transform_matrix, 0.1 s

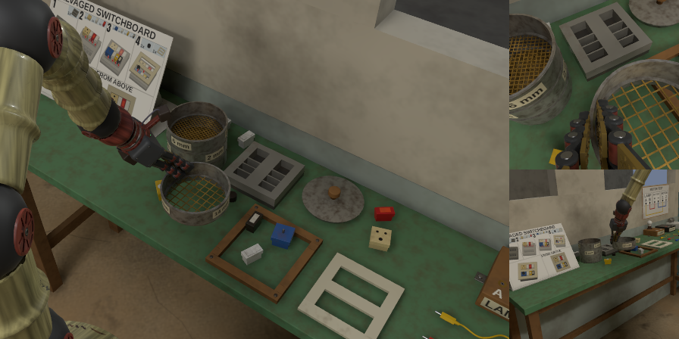R 554 280 132, 58 -14 -80, -28 -96 -4, 6. Camera -44 -421 1056, 55 44 -71, 67 -75 5
matrix: 0.764 -0.283 0.579 0.554 -0.252 -0.958 -0.136 0.280 0.594 -0.042 -0.804 0.132; gripper: 0.006

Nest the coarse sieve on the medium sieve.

matrix: 0.765 -0.286 0.577 0.554 -0.249 -0.958 -0.144 0.280 0.594 -0.033 -0.804 0.175; gripper: 0.000
